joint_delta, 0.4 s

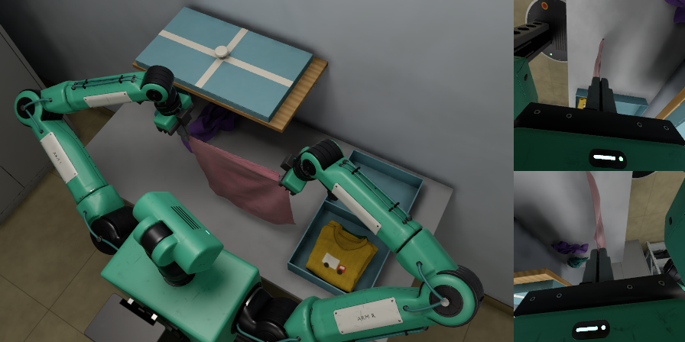R joints 142 47 -107 122 141 -64 157, 393 -83 408, 0 49 -87, -100 -1 -1, 2. L joints 139 60 -102 122 131 -94 -25, 391 238 391, 0 -17 -99, 100 0 -1, 2. Torso joints 585. Base. Camera -96 -393 1452, 39 32 -86, 52 -85 -8

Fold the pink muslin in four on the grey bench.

R494507497512494510507498 L512483503485501462499498 B500500500
